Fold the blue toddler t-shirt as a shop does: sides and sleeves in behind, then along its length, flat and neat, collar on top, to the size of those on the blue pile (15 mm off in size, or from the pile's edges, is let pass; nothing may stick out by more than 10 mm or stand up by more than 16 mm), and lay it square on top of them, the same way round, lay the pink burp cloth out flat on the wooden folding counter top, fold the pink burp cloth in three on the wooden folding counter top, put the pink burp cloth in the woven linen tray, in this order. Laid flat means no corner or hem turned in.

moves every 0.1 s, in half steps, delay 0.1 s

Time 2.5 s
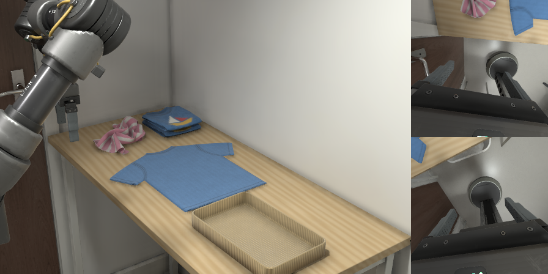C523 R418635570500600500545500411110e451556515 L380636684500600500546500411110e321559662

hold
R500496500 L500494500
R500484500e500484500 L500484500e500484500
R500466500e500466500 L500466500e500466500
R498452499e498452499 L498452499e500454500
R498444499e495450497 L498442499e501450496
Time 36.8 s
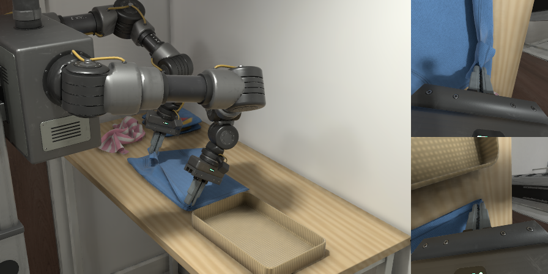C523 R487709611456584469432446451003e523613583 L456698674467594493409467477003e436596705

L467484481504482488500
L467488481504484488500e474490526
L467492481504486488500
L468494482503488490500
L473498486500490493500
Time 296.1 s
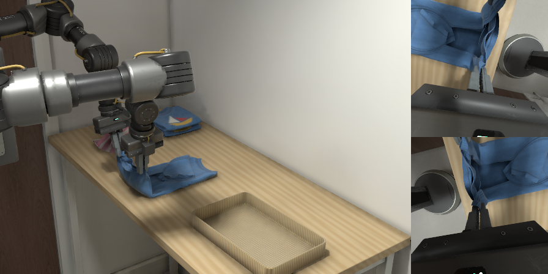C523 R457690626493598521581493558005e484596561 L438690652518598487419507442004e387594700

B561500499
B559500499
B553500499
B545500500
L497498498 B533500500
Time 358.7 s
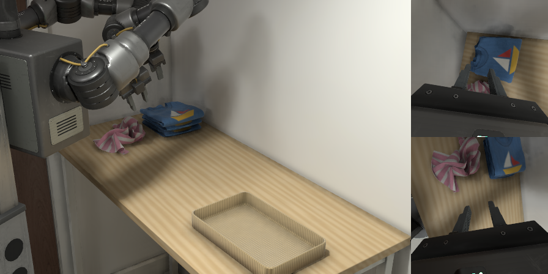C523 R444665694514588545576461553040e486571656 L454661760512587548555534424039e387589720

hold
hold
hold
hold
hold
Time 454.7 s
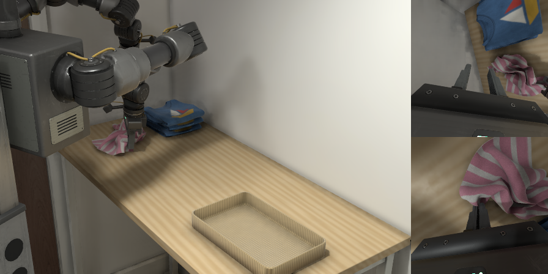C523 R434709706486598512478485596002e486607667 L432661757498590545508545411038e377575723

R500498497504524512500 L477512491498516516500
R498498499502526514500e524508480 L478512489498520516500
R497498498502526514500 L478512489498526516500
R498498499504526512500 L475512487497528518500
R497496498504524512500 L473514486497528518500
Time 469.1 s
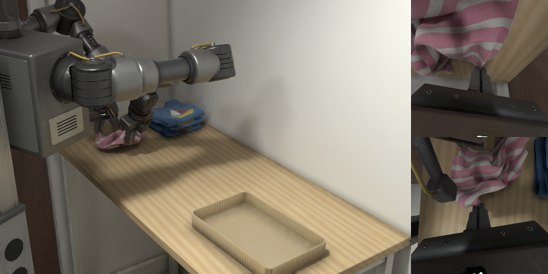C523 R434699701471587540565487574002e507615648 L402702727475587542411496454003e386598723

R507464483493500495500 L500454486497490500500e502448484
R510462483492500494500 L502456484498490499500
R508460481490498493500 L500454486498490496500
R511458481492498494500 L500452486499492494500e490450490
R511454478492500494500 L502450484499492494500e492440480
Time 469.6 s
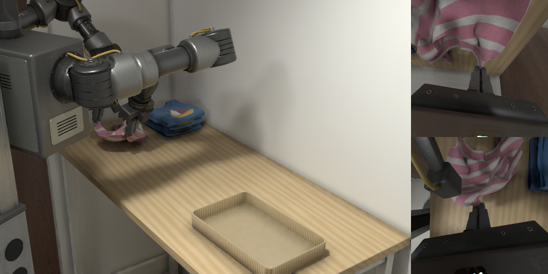C523 R437689696475590535565489575002e506604648 L402690723472588537416496446003e386586720

R512452476492500494500 L503448482501490496500e492444480
R510450475492500494500 L502448480501490496500e486452488
R511450478492500494500 L501448481499490494500e484456491
R511450478490500493500 L502450484499492494500
R512448479490500493500 L502448484499492494500
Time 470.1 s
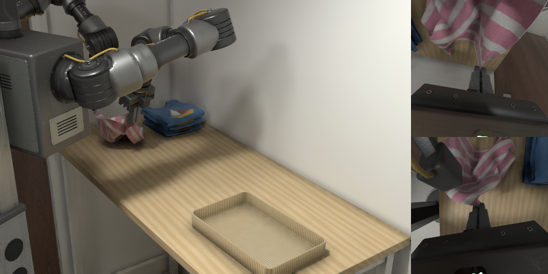C523 R440677690479593529564490576002e506590646 L403677719473590535420500440003e383573716

R512448476492498494500 L503450482499490494500e484452481
R512450476492498494500 L503450482501490496500e485446472
R512452476492500494500 L502450484501492496500e484450474
R511454478491500496500 L502454484499492494500e480460483
R509456480491500496500 L500458486499490494500
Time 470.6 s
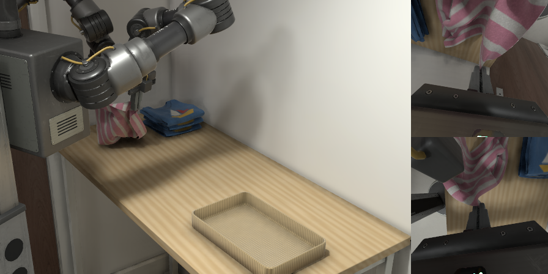C523 R443664685484596522563492577002e504577641 L403664714475591533425504434003e379560711

R510458483492500494500e487454481 L502460487498490496500
R509464484492500494500 L501464488498490496500
R509468484492500494500 L501468488499492494500
R508472486492500494500 L501472488501492496500
R505476489492500494500 L503476492501492496500
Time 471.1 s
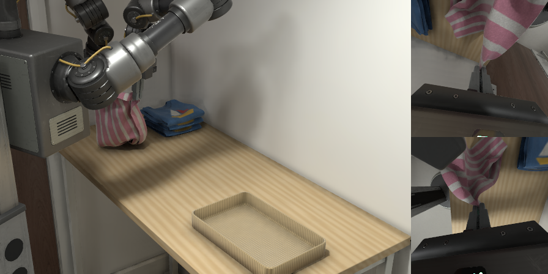C523 R445654680489598515563495578002e502567636 L404654711477592531431507428003e373553709

R503486495 L502486497500494497500
R501494498
R500500500498500499500
R500500500 L500500500
hold
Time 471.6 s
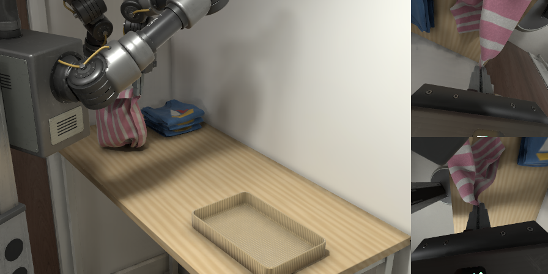C523 R446650679492599511562496578002e500564636 L404651710478593530434508425003e372551709

hold
hold
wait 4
R500496500 L500496500
R500486500e501486498 L500488500e500486500
R500474500e501472498 L500474500e500472500
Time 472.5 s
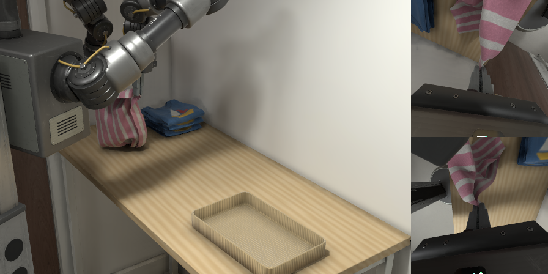C523 R446650679492599511562496578002e500563636 L404651710478593530434508425003e372551709

R498460499e501460498 L498460499e500460500
R498450499e501454496 L498448499e497452498
R498444499e499450494 L498444499e495448497
R500452500e500454497 L500452500e498454499
R500456500e501458498 L500456500e500456500
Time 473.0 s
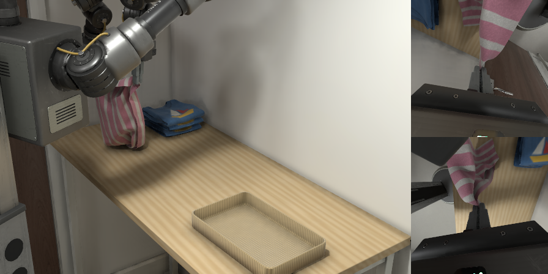C523 R446640679492599511562496578002e499553635 L404640710478593530434508425003e371541708

R500458500e503460500 L500458500e500458500
R500462500e502460501 L500460500e502460501
R500458500e500456500 L500458500e500458500
R498456499e500456500 L500458500e500456500
R498456499e501458498 L498456499e500456500
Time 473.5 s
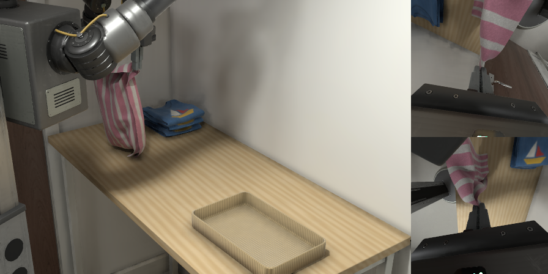C523 R446629679492599511562496578002e499542635 L404629710478593530434508425003e371530708

R498460499e502460501 L498458499e500458500
R500460500e500458500 L500460500e502458501
R500460500e502458501 L500462500e502460501
R500466500e502462504 L500468500e505464503
R500480500e502476504 L500480500e505476503
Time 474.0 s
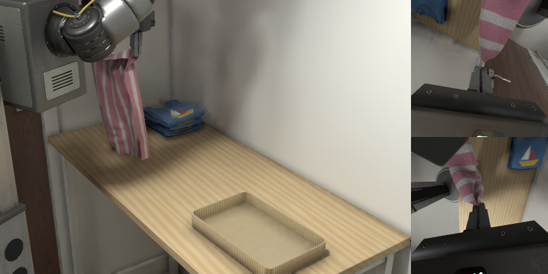C523 R446618679492599511562496578002e499532635 L404618710478593530434508425003e371519708

L500492500
hold
hold
hold
hold
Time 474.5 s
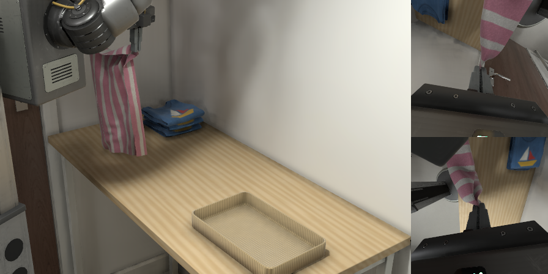C523 R446616679492599511562496578002e500529636 L404616710478593530434508425003e372516709

hold
B498500501
B490500503
B478500506
B465500510
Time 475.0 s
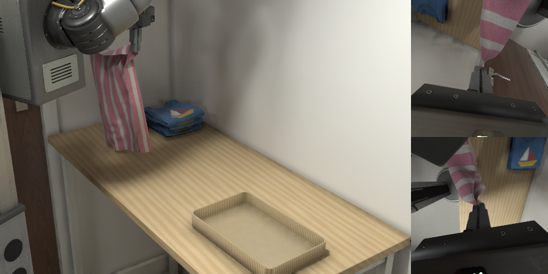C523 R446616678492599511562497578002e499529635 L403616709477593529434508425003e371516707

B455499513
B446499517
B439499517
B435499518
B433499519
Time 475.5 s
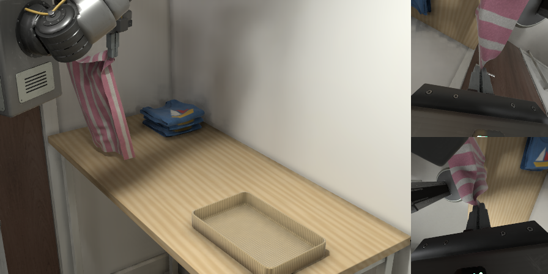C523 R429615660491599511558496581002e485529620 L385616689476593528438508422003e354516686

B435499519
B438499518
B444499517
B451499514
B461499510
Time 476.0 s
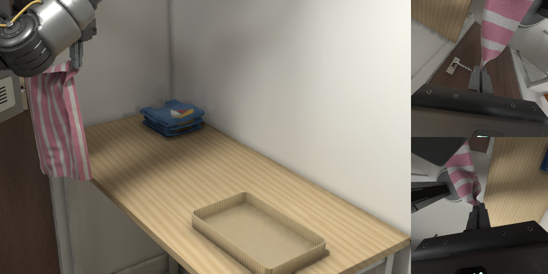C523 R409615634491599510552496585002e468529599 L363616660474593527444508418003e332516655

B472500507
B485500503
hold
hold
hold
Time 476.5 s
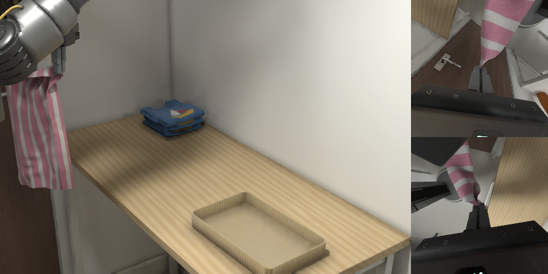C523 R402615624491599510551496586002e462528590 L356615649474593527446508417003e325516644

hold
hold
hold
hold
hold
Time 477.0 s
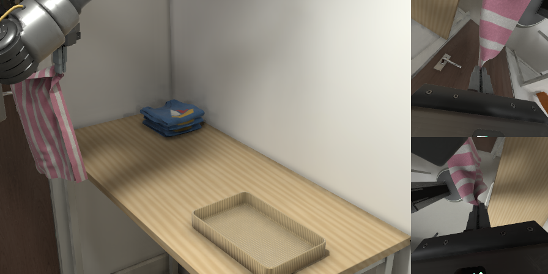C523 R402615625490599510550496586002e462529590 L356616649474593526446508416003e325516644

hold
hold
hold
hold
hold
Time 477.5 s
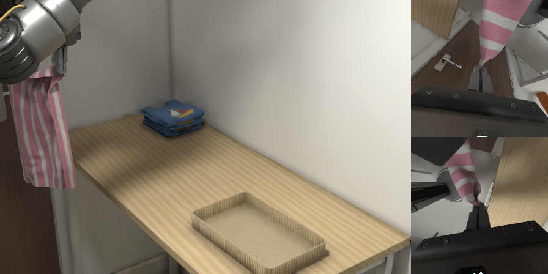C523 R403616625490599510550496586002e462529590 L356616650473593526446508416003e325516644

hold
hold
hold
B500500496
B500500489
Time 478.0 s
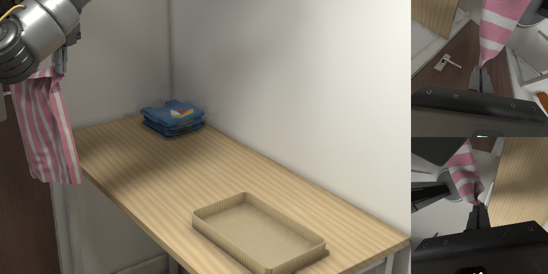C523 R403616625490599510550496586002e462529590 L356616650473593526446508416003e325516644

B500500479
B500500470
R504500498 L504500498 B500500461
B500500453
B500500446
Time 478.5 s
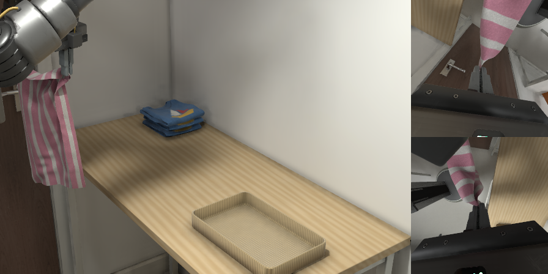C523 R409616619491599511558496582002e465529579 L365616648476593528439508421003e333516644

B500500439
R500500497 L501498498 B500500433
B500500428
B500500424
R501498498500502500500 B500500420
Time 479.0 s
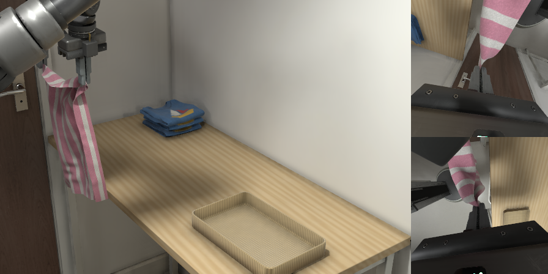C523 R425616600494599512575496567002e470529549 L389616638483593533422508437003e357516642

B500500417
L498500499 B500500416
B500500416
R498500499 B500500416
R498500499 B500500418
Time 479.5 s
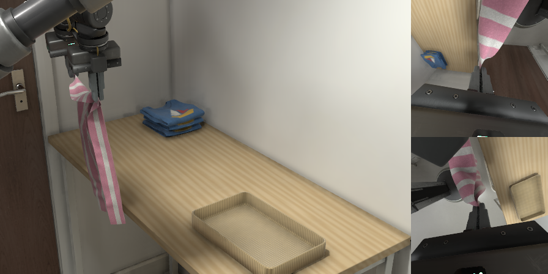C523 R438616570498599514591496540002e466529508 L415616617494593537407508464003e386516631

B500500419
B500500424
B500500429
B500500434
B500500441
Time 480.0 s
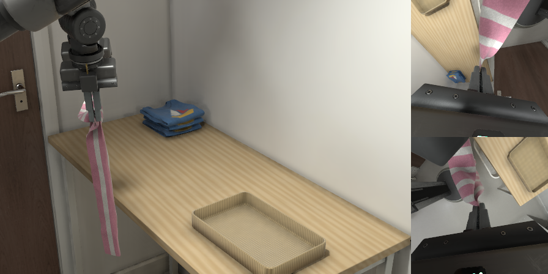C523 R441616539502599514599496513002e450529472 L433616591504593537401508492003e409516613

B500500448
B500500455
R500500503 B500500463
B500500471
R499500504 L499500504 B500500480
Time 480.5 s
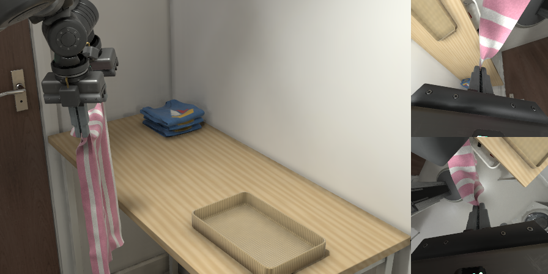C523 R439616520504599513600496494002e435529452 L440616572511593536401508510003e420516598

B500500489
L499500504
hold
hold
hold
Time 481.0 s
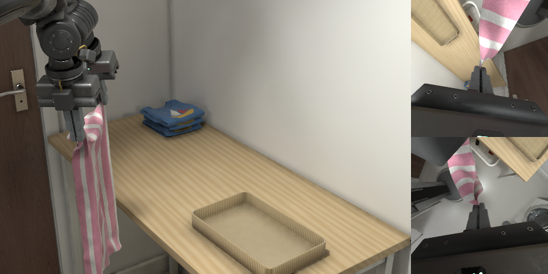C523 R438616516505599513599496490002e432529448 L441616569512593535401508514003e422516595

hold
hold
hold
hold
hold
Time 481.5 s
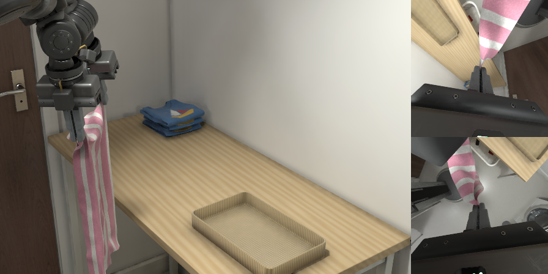C523 R438616516505599513599496490002e432529448 L441616569512593535401508514003e422516595

hold
hold
hold
hold
hold
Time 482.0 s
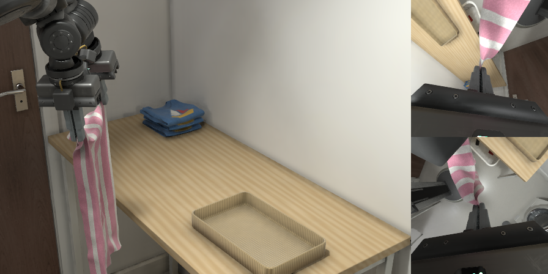C523 R438616516505599513599496490002e432529448 L441616569512593535401508514003e422516595

hold
hold
hold
hold
hold
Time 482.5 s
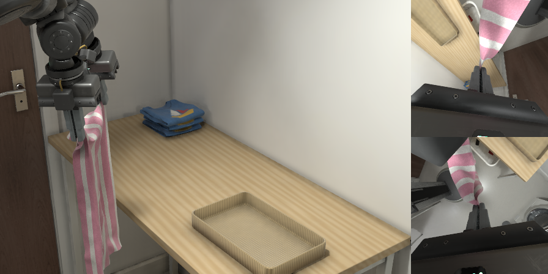C523 R438616516505599513599496490002e432529448 L441616569512593535401508514003e422516595

hold
hold
hold
hold
hold
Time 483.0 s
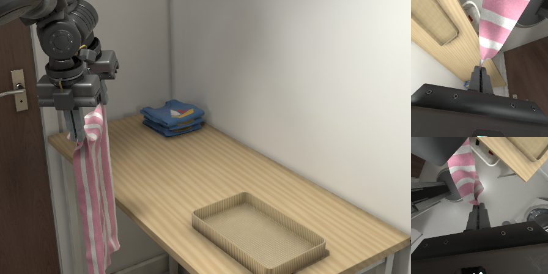C523 R438616516505599513599496490002e432529448 L441616569512593535401508514003e422516595

hold
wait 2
R503496502 L505496503498500499500
R509490504500500497500 L510490507
R514484508498500496500 L515484513497498498500
R516482512496500495500 L518482516497498498500
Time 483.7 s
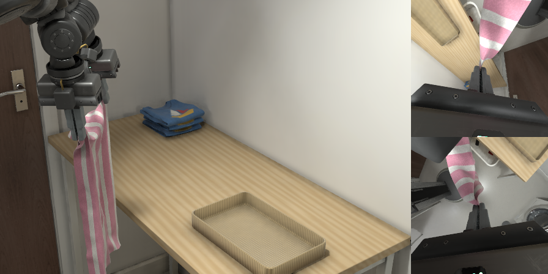C523 R439615516505599513599496490002e431528449 L442615569513593534401509514003e422516596

R520480514496500495500 L522478518495498497500
R524476515496500495500 L524476517495498497500
R525474513497498493500 L526474518493498495500
R526474511497498493500 L526474518493498495500
R526474511497500493500 L528474520493498495500
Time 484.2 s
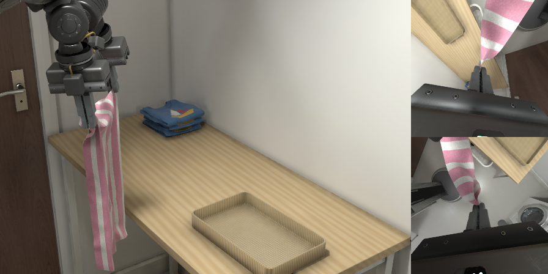C523 R444609520510599510599491491002e431524453 L448609574515594531401512511003e421513603

R525474513497500493500 L528474520495498497500
R525476513497500493500 L528474520494498498500
R525476513496500495500 L526476518495498497500
R522478511496500495500 L524478517495498497500
R519480511496498495500 L518480516495498497500
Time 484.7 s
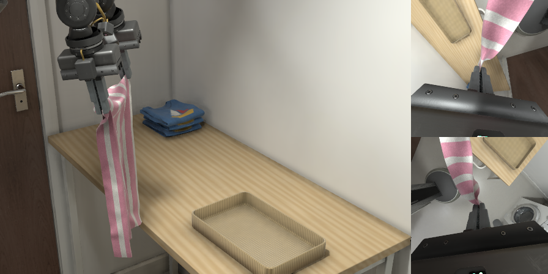C523 R451603523515599507599486492002e429520458 L455603579517595526402515509003e419511612

R516484509 L516482512495498497500
R513486506500500497500 L511488508
L507494505
hold
L501498498
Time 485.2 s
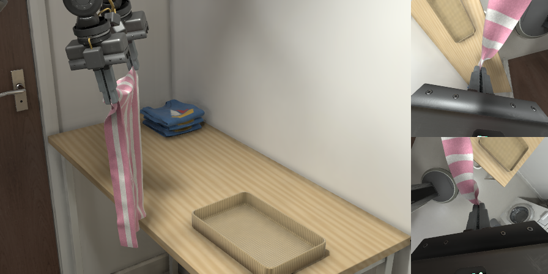C523 R455599525518598506598483493002e429518462 L458599582519595523402517507003e417510616

hold
hold
hold
hold
hold
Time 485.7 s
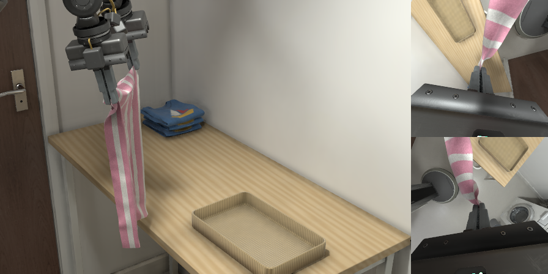C523 R455599525518598506598483493002e429518462 L459599581519595523402517507003e417510615

hold
hold
hold
hold
hold
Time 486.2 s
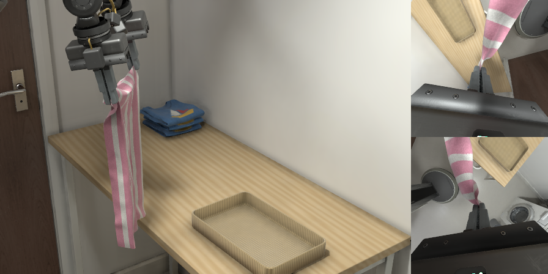C523 R455599525518598506598483493002e429518462 L459599581519595523402517507003e417510615

hold
hold
hold
hold
hold
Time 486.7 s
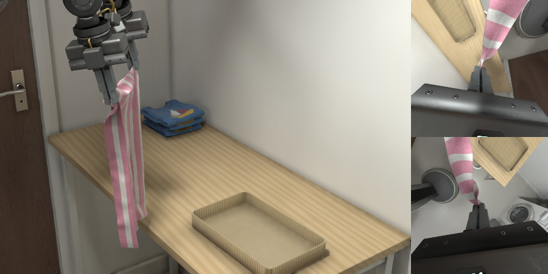C523 R455599525518598506598483493002e429518462 L459599581519595523402517507003e417510615

hold
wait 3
L499500502499500502500
R500500497497500500500 L499500504
R501500496495500504500 L501500506499498504500
R501500496497500505500 L500500507
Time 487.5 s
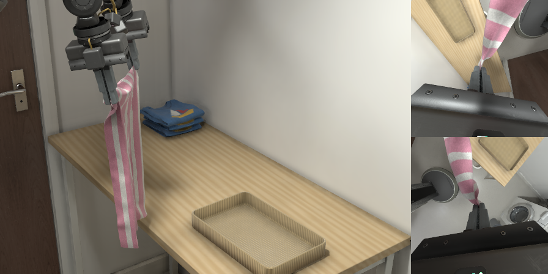C523 R455599524517598505598483493002e429518462 L459599582518596523402517507003e417510616

R499500494497500505500 L500500507501500506500
R497500493495502507500e496492509 L500500507
R499498494494502505500e492486514 L499500504501500506500
R499498494495500504500 L498500506
R498500496496500502500e490486507 L500500507500500503500e497496498
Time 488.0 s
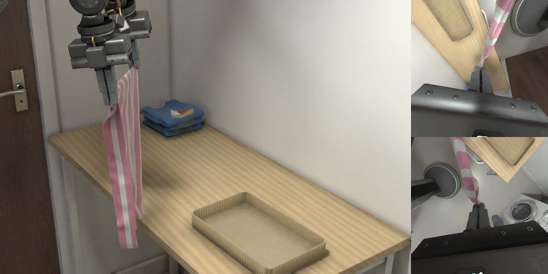C523 R454599523512599501599488493002e428517464 L459599583513596523401512507003e418510617

R500500497498500503500e489486509 L501498506500500503500
Re493490507
hold
hold
hold
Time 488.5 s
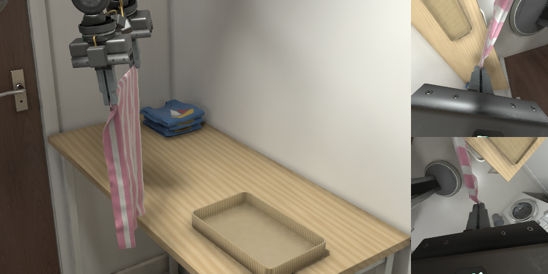C523 R454599523510599500599490494002e426514466 L459599584512596524401511507003e417510616

hold
hold
hold
hold
hold
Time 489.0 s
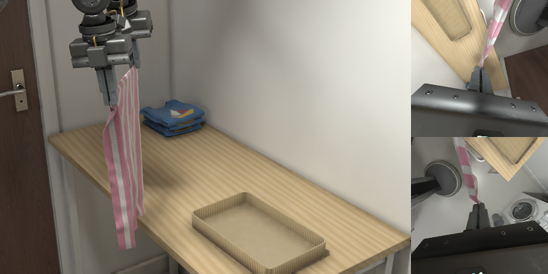C523 R454599523510599500599490493002e426514466 L459599584512596524401511507003e418510616

hold
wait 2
B502500502
B507500511
R501500498 B516500523
L504504505 B524501536
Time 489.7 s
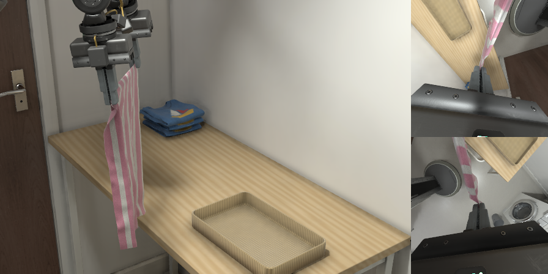C523 R455599524511599500599489495002e428515467 L459599585512596524401511506003e418510617

R510504507 B532501547
B538502556
B545503565
L501500506 B548503571
R498498503 B552504575
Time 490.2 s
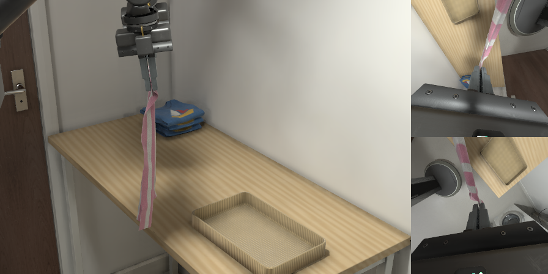C523 R475599548510599502599490513002e458515487 L467599610507596526401510488003e420510634

B553504578
B553504578
B554504577
B550504572
B547503568
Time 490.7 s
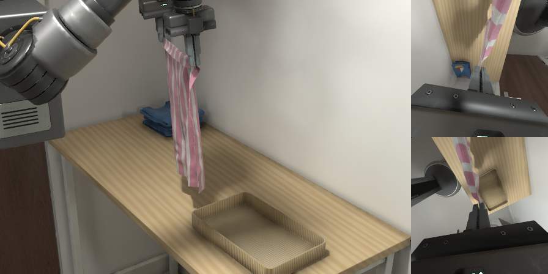C523 R495599593509599504591490540002e496515530 L470599650499596526409510460003e419510659

B541503560
R495496494 B536502552
B529502541
B521501529
L500498493 B512501518
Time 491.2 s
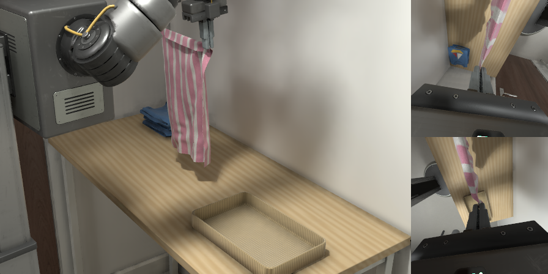C523 R501599630508599506581490558002e516514567 L465600680494597525419510442003e413510677

R499498492
hold
hold
R500498497
hold
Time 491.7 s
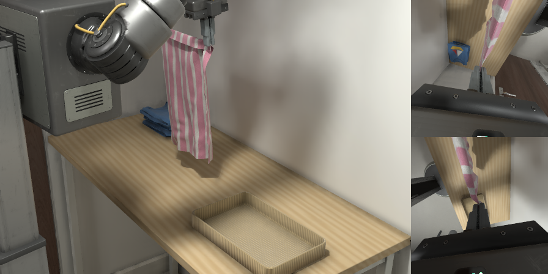C523 R502599633508599507579489561002e518515573 L464599682493596526421511439003e412510680

hold
hold
hold
hold
B500500500
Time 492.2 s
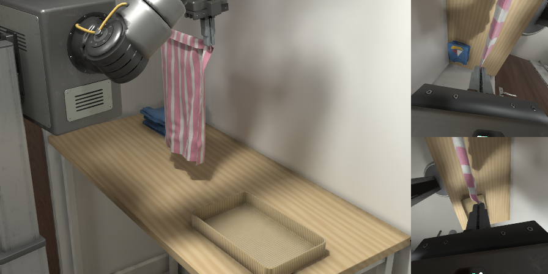C523 R502599634508599506579490561002e518515573 L464599683493596525421510439003e412510680

hold
hold
hold
hold
hold
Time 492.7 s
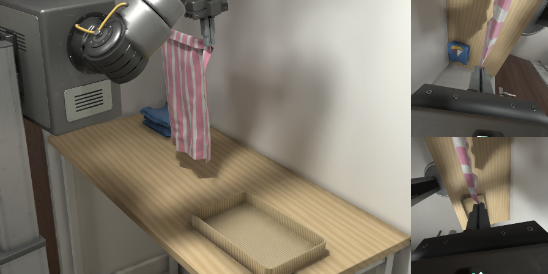C523 R502599634508599507579490561002e518515573 L464599683493596525421510439003e412510680

hold
hold
hold
hold
hold
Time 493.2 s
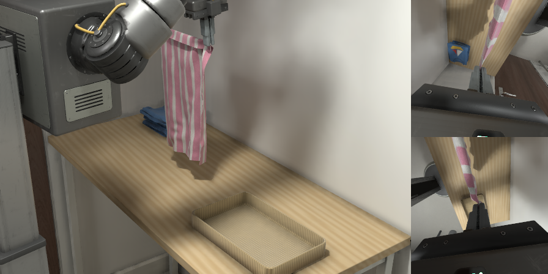C523 R502599634508599507579490561002e518515573 L464599683493596526421511439003e412510680

hold
hold
hold
hold
hold
